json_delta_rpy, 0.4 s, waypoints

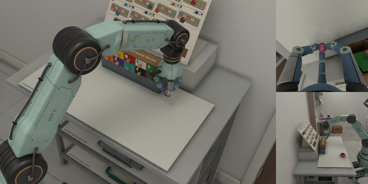R 530 -137 874, 1 -1 -100, 77 64 1, 20, tips 0 -17 146, 17 10 146, -15 9 146. Base. Camera -250 -589 1732, 57 43 -70, 63 -78 3

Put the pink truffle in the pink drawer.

{"arm": {"position": {"x": -41.2, "y": 25.7, "z": 25.3}, "rotation": {"roll": 0.4, "pitch": 0.2, "yaw": -3.4}, "grip": 0.03, "thumb": {"thumb_x": 0.0, "thumb_y": 4.9, "thumb_z": -2.0}, "index": {"index_x": -6.0, "index_y": -3.2, "index_z": -2.4}, "middle": {"middle_x": 6.1, "middle_y": -3.9, "middle_z": -3.0}}, "base": {"forward": -0.2, "left": 0.0, "turn_left": 0.0}}
